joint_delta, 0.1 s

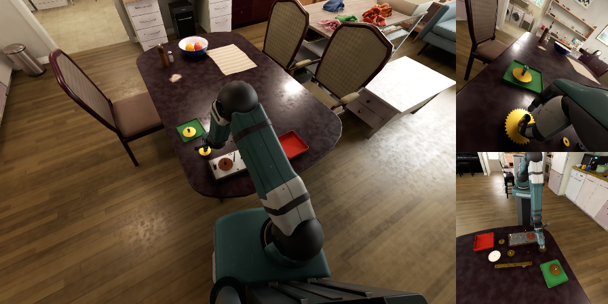R joints -24 54 108 -22 20, 573 255 53, -1 22 -98, 99 14 2, 16, tips 15 25 124, 15 69 126, 7 43 72. Torso joints 675. Base. Camera 10 168 863, 54 -4 -84, -8 -100 0

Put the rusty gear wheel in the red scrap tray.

R501473515512499500t500500500i500500500m500500502 B500500500
